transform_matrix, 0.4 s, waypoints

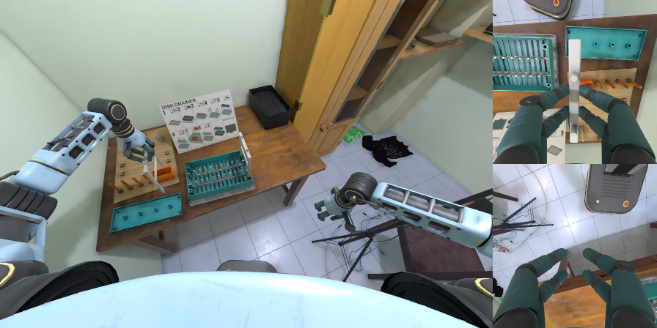R 333 -299 209, 0 0 -100, -9 100 0, 22, tips 19 -19 131, 19 19 131, -19 19 131, -19 -19 131. L 515 421 306, 0 0 -100, -33 94 0, 6, tips 18 11 130, 19 -12 131, -19 -12 130, -19 11 130. Base. Camera 125 2 836, 57 2 -82, 3 -100 0
right matrix: -0.996 -0.087 0.003 0.333 -0.087 0.996 -0.001 -0.299 -0.002 -0.001 -1.000 0.209; gripper: 0.022; thumb: 0.019 -0.019 0.131; index: 0.019 0.019 0.131; middle: -0.019 0.019 0.131; ring: -0.019 -0.019 0.131
left matrix: -0.945 -0.328 0.001 0.515 -0.328 0.945 0.003 0.421 -0.002 0.002 -1.000 0.306; gripper: 0.006; thumb: 0.018 0.011 0.130; index: 0.019 -0.012 0.131; middle: -0.019 -0.012 0.130; ring: -0.019 0.011 0.130
base: 0.000 0.000 0.000

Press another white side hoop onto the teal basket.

right matrix: -0.996 -0.087 0.002 0.334 -0.087 0.996 -0.001 -0.299 -0.002 -0.001 -1.000 0.209; thumb: 0.019 -0.019 0.130; index: 0.019 0.020 0.131; ring: -0.019 -0.020 0.131
left matrix: -0.947 -0.322 0.007 0.536 -0.322 0.947 -0.012 0.339 -0.002 -0.014 -1.000 0.332; gripper: 0.000; thumb: 0.018 -0.021 0.109; index: 0.019 0.035 0.085; middle: -0.019 0.033 0.089; ring: -0.019 -0.033 0.089
